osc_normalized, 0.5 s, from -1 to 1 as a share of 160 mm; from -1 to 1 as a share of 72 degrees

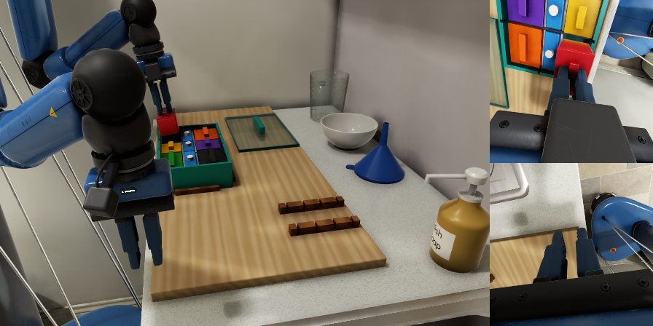R 310 -408 112, 4 -4 -100, -100 0 -4, 17. L 339 90 142, 14 -7 -99, -99 0 -14, 10. Base. Camera 369 -827 445, 16 88 -45, 98 -18 -2

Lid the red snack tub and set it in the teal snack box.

[0.000, 0.000, 0.000, 0.000, 0.000, 0.000, 0.63, 0.028, -0.008, -0.220, 0.036, 0.077, 0.001, 0.99, 0.000, 0.000, 0.000]
